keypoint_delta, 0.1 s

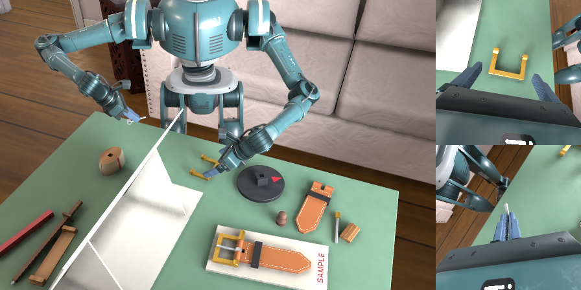R -287 888 1113, 55 81 22, 37 0 -93, 5. L -7 932 933, -62 73 30, 44 1 90, 107. Base. Camera 979, 0 67 74, 100 0 0

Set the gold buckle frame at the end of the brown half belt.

R500500500501500495498500505 L499503501500500500501500499 B500500500
